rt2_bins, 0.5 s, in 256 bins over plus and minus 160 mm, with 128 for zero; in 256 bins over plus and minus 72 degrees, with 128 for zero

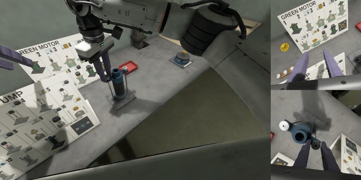R 478 66 216, 0 1 -100, -82 58 1, 30. L 455 314 333, 56 9 -82, 15 -99 0, 43. Base. Camera 144 -12 527, 60 -10 -79, -16 -99 0

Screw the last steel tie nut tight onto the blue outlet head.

0 128 128 128 128 128 127 255 128 128 128 128 128 128 169 128 128 128
